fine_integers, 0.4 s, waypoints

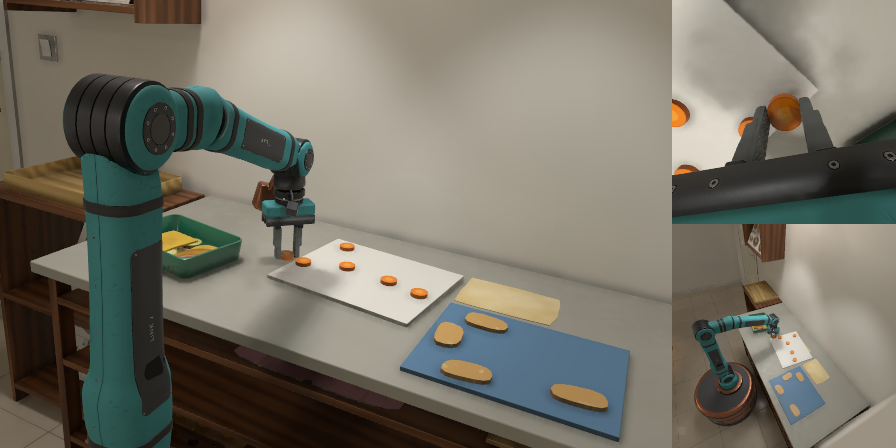R 595 16 62, 0 0 -100, -71 71 0, 33. Camera -574 -574 600, 87 35 -33, 40 -92 7
59472,1608,6169,12007,-28983,52,3264

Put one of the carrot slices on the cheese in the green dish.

58311,10855,9955,12021,-28988,47,3128
